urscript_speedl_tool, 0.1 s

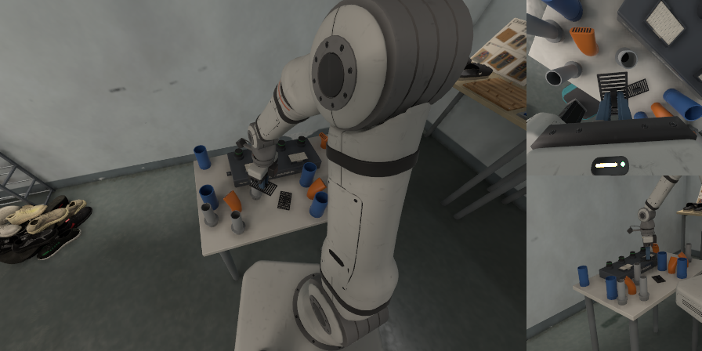R 1 577 419, 0 100 0, 51 0 86, 11. Base. Camera 753, 0 79 62, 100 0 0

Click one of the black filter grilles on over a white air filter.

speedl(in_tool([0.156, 0.214, 0.005, 0.01, 0.00, -1.01]), a=5)
rq_move(255)
set_base([0.000, 0.000, 0.00])
